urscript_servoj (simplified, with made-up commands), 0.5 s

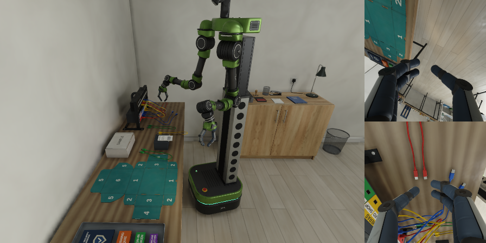R joints 56 9 84 29 -65 138, 403 -593 913, 2 7 -100, -95 30 0, 22, tips 0 -20 146, 12 19 147, -12 19 147. L joints 33 -23 128 -28 -111 -35, 281 426 992, 33 35 -88, -94 6 -33, 22, tips 0 20 146, 12 -19 147, -12 -19 147. Torso joints 776. Base. Camera 667 1420 1706, -20 -86 -46, -97 23 -1
right: servoj([0.9716, 0.1641, 1.4643, 0.5120, -1.1325, 2.4012])
right: rq_move(210)
right: set_thumb([0.000, -0.020, 0.146])
right: set_index([0.012, 0.019, 0.147])
right: set_middle([-0.012, 0.019, 0.147])
left: servoj([0.5773, -0.3976, 2.2334, -0.4958, -1.9341, -0.6087])
left: rq_move(210)
left: set_thumb([0.000, 0.020, 0.146])
left: set_index([0.012, -0.019, 0.147])
left: set_middle([-0.012, -0.019, 0.147])
set_torso([0.776])
set_base([0.000, 0.000, 0.0000])

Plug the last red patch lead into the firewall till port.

right: servoj([0.9686, 0.1780, 1.3065, 0.5504, -1.0068, 2.3208])
right: rq_move(209)
right: set_thumb([0.000, -0.021, 0.146])
right: set_index([0.012, 0.020, 0.147])
right: set_middle([-0.012, 0.020, 0.147])
left: rq_move(211)
